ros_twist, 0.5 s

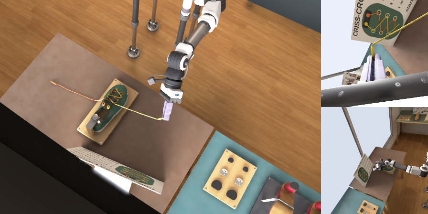R 851 388 336, 76 24 -60, -40 -55 -73, 5. Base. Camera 1322 504 1699, -34 -10 -93, -48 87 8

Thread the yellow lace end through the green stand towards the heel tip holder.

twist: {linear: {x: 0.001, y: 0.007, z: -0.036}, angular: {x: 0.03, y: 0.02, z: -0.08}}
gripper: {position: 0.000}
cmd_vel: {linear: {x: 0.000, y: 0.000}, angular: {z: 0.000}}
